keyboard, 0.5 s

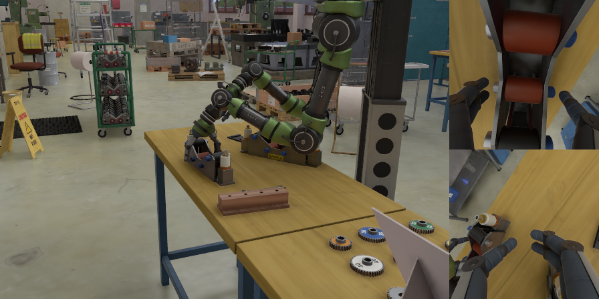R -20 438 1834, -47 88 0, 44 23 87, 22, tips 0 -20 145, 12 19 146, -12 19 147. L -88 548 1648, -7 98 16, -89 1 -45, 114, tips 0 66 145, 12 -64 146, -12 -65 147. Base. Camera 595, 0 30 95, 100 0 0

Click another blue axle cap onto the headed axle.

L> d1 f1 x11 thumb 0 -6 0 index 0 5 0 middle 0 5 0
